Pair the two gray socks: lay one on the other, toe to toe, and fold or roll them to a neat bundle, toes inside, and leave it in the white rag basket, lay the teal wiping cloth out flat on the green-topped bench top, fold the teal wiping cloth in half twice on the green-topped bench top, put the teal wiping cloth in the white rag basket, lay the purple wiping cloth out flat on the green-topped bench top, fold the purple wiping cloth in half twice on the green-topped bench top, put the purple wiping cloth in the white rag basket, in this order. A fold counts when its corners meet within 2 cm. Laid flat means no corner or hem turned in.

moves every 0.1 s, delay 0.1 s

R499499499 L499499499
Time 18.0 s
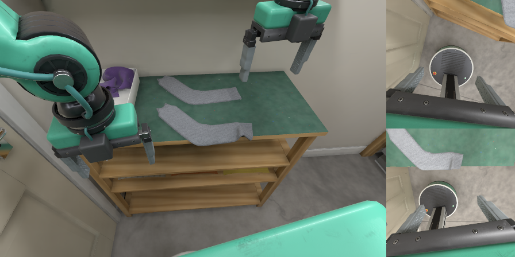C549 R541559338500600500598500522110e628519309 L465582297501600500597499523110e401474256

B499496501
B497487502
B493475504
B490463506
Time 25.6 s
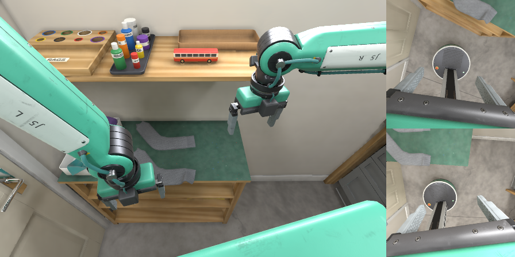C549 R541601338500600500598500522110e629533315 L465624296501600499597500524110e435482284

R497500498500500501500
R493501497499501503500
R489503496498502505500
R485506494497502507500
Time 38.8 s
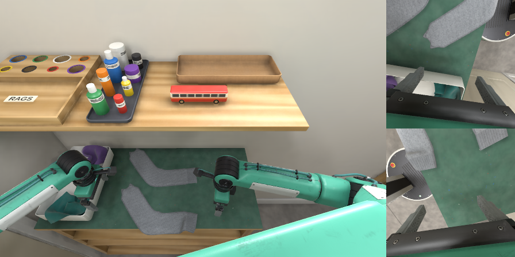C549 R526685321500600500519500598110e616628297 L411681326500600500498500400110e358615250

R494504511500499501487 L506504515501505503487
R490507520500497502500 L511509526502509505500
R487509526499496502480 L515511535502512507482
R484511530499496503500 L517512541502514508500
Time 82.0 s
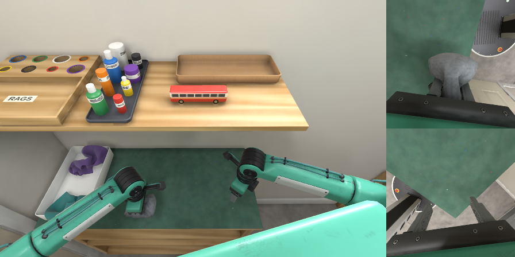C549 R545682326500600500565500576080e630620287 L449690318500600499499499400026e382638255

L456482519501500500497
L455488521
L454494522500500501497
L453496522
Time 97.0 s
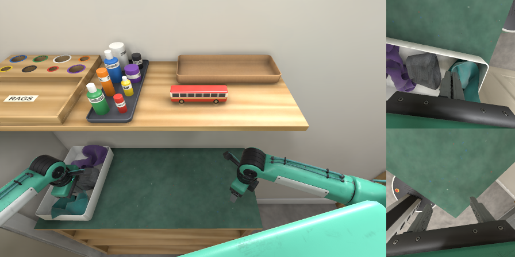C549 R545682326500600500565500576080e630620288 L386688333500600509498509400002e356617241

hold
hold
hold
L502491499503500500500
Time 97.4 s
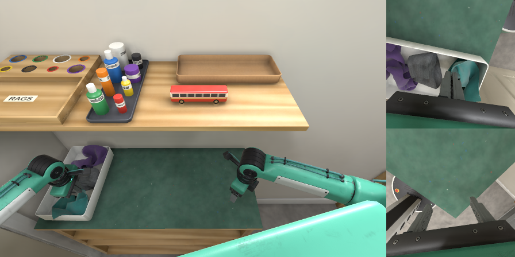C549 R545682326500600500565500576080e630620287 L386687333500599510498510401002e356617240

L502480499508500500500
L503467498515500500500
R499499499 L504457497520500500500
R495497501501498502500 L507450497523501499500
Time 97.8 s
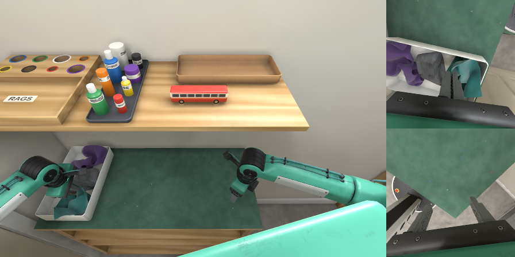C549 R545682326500600500565500576080e630620287 L387679333500597522498522403002e352613234

R490495505503496506503 L510448500525501499500
R481493510504492511500 L515448503527500500500
R474491514505489514500 L519450505527500500500
R469488517507488516500 L523452507527501500500
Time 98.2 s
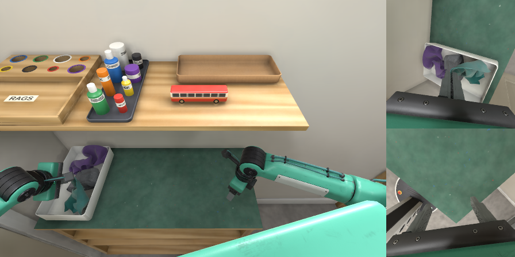C549 R541681329491599503560503580083e630620288 L391657333500582557499557418002e346603220

R467487517507487518500 L526455509526501500500
R466487517507486519500 L532464512522500500500
R466488516507487519504 L538475516518500500500
R466488517507487518500 L544483521514500500500
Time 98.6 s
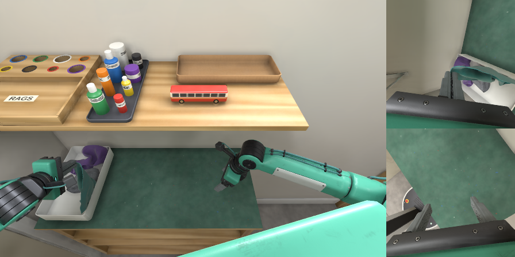C549 R526676337464593509541507591083e628621290 L402638337501556583499583444002e348607215

R467487518507486518500 L547489522511500500500
R467487518507486519500 L546493521508500500500
R467487517506487519503 L543495518506500500500
R469487515506488517500 L539497515505500500500
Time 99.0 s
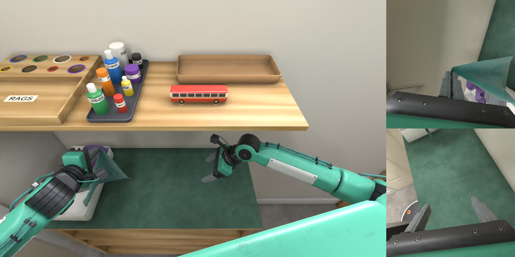C549 R511671345439579508519506598087e624624292 L421633346501541591499591459002e363628225

R472489512506490515500 L534499513
R481492508504493511500 L530501511
R490495504502496506500 L527501510501501500500
R495498501501498503500 L521500507
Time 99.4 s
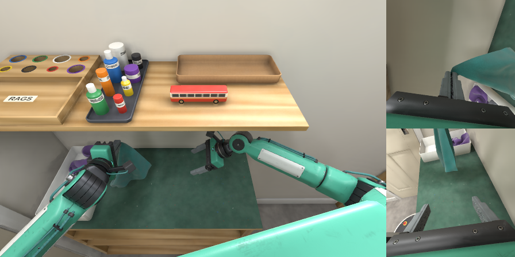C549 R500666351423563502503500600090e618628295 L437632352501538593499593462002e376639235

R499499499 L514500504501500500500
hold
L501499499
hold
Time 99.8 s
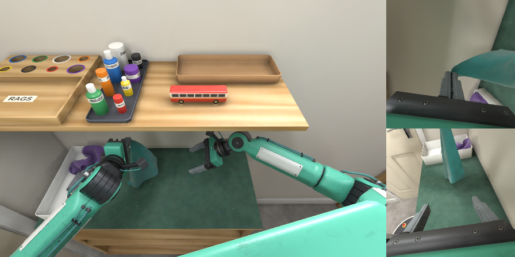C549 R498666352421561501502500600090e616628296 L443633355502536593499593464002e382643239

hold
hold
hold
L499500499
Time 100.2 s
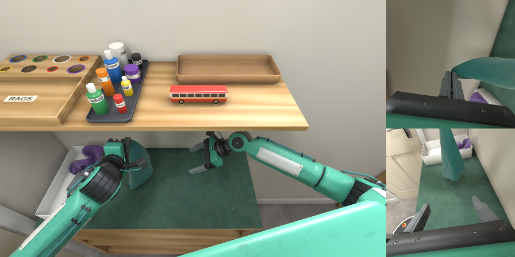C549 R498666352421561502502500600090e617628296 L443633355502536593499593464002e382643239

hold
hold
L500499498
hold
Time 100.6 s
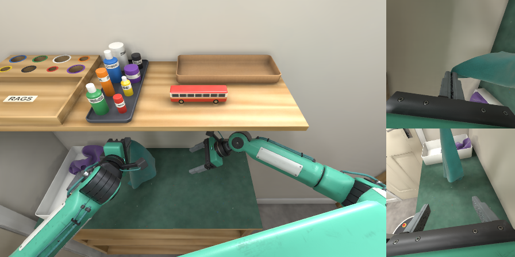C549 R498666352421561502502500600090e617628296 L443633355502536593499593464002e381642239

hold
hold
hold
hold
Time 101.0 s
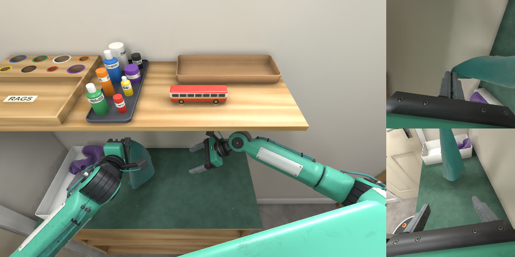C549 R498666352421561502502500600090e617628296 L443633355502536593499593464002e381642239

hold
hold
hold
hold
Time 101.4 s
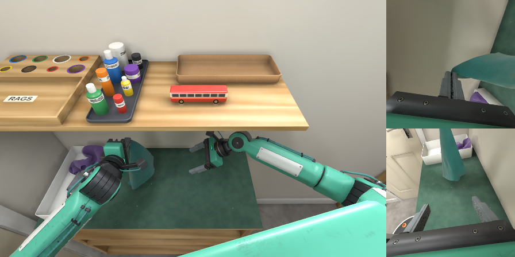C549 R498666352421561502502500600090e617628296 L443633355502536593499593464002e381642239

hold
hold
hold
hold
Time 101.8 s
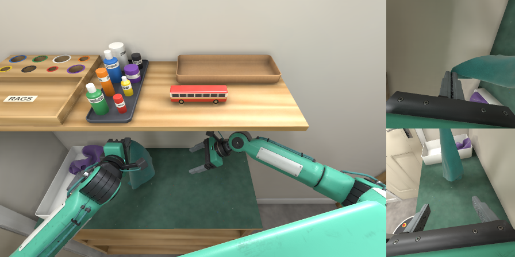C549 R498666352421561502502500600090e617628296 L443633355502536593499593464002e381642239

hold
hold
hold
hold
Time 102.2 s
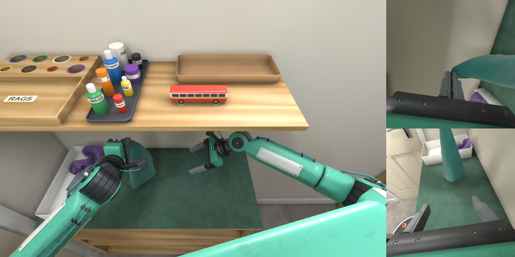C549 R498666352421561502502500600090e617628296 L443633355502536593499593464002e381642239

hold
hold
hold
hold
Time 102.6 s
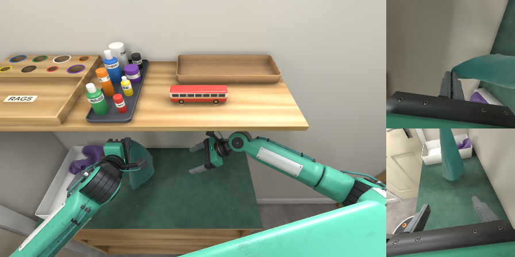C549 R498666352421561502502500600090e617628296 L443633355502536593499593464002e381642239

hold
hold
hold
hold
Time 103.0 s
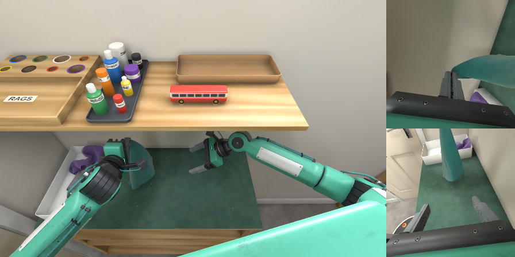C549 R498666352421561502502500600090e617628296 L443633355502536593499593464002e381642239

hold
hold
hold
hold
hold
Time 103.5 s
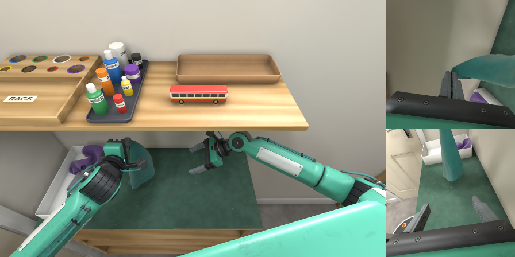C549 R498666352421561502502500600090e617628296 L443633355502536593499593464002e381642239

hold
hold
hold
hold
hold
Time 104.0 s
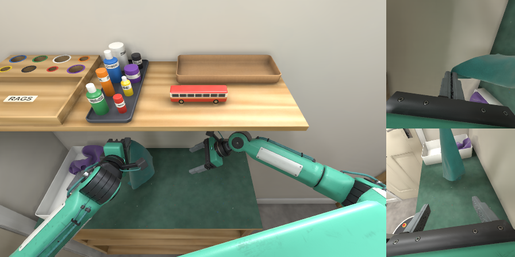C549 R498666352421561502502500600090e617628296 L443633355502536593499593464002e381642239

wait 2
R498501498500497499500 L501499495499504500500
R495504496501492499492 L503499490498508501500
R491507494501486498500 L505499484496514502500
R488509492501482497487 L507498479494520502500
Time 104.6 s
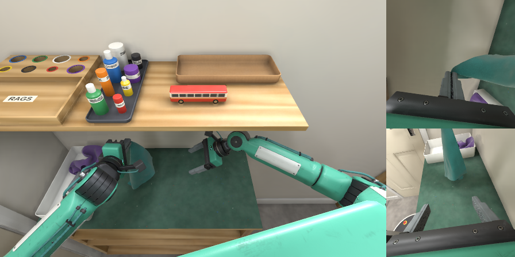C549 R497667351421562497496499600089e615629297 L444633353507538592496593462002e378640238

R487510492502479497500 L508498476493524502500
R487511491501478497493 L509499475493525503500
R487512491501478497500 L510499474493526503500
R487512491502478497493 L510498474492526503500
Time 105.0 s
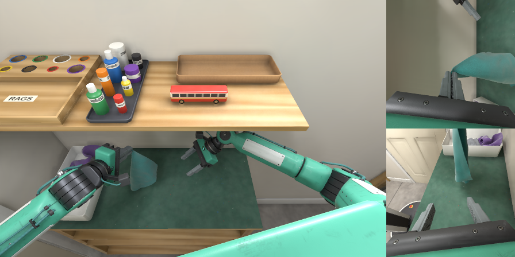C549 R492672348429565475466499594069e605630305 L448633343534547581478588458002e361624237

R488511491502478497500 L509498475493524503500
R489510492501480497500 L509498476494522502500e482464507
R492507494501485498500 L507498482495517501500
R496504496501490499500 L505498488496512501500
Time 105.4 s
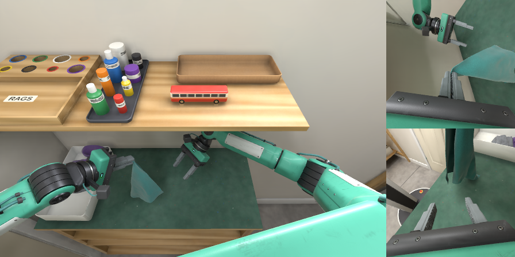C549 R487677345443569455437499578062e592630314 L452632332557557559459582461002e349605240

R499502497 L504498493
hold
L502499498500501500500
hold
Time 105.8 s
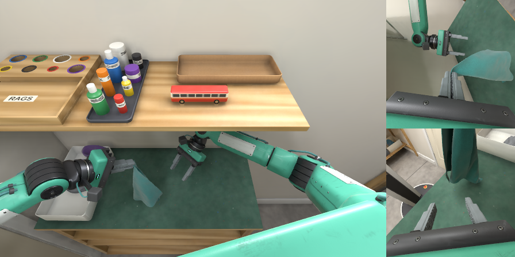C549 R485679344448569450430499572062e588630316 L453632329563559551455581462002e347600241

hold
hold
hold
L502499499
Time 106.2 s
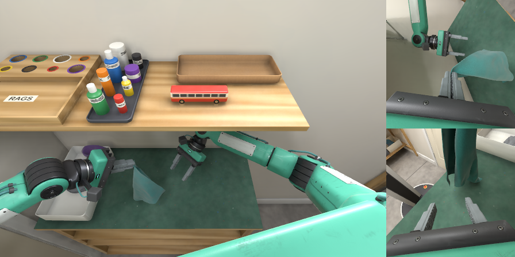C549 R485679344448569450431499572062e588630316 L453632329563559551454581463002e347600241

R502500499
L502499499
R501499500
hold
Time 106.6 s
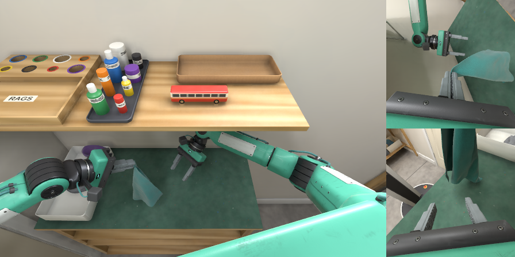C549 R485679344448569450431499572062e588630316 L453632329563559551454581463002e347600241

hold
hold
hold
hold
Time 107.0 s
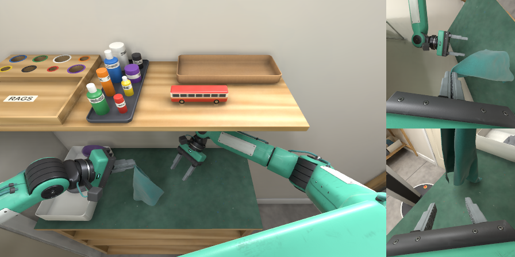C549 R485679344448569450431499572062e588630316 L453632329563559551454581463002e347600241

hold
hold
hold
hold
